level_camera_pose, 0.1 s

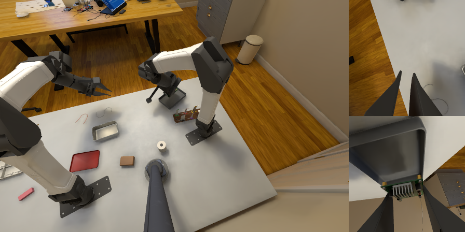R -26 558 495, 41 75 52, -73 -7 68, 49. L -322 481 414, 44 84 32, -23 45 -87, 18. Camera 629, 0 86 51, 100 0 0
R494639374541575552427493568049 L420620354544584532477545413018

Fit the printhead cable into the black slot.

R495642373543575550428496569039
